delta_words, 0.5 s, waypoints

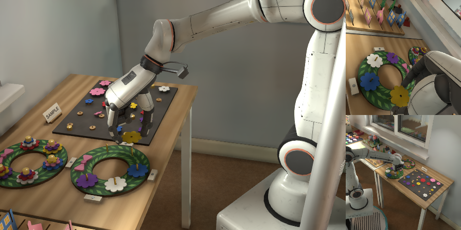R -127 607 906, 0 100 1, -91 1 -42, 32, tips 21 28 177, 21 101 178, 9 62 99, -14 58 88, -31 56 79. Base. Camera 683, -1 52 86, 100 2 0

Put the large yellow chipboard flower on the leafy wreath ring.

R left 1 down 20 near 8 tipaway 0 close 14t500505499i500496499m500500500r500500500l500500500 B500500500
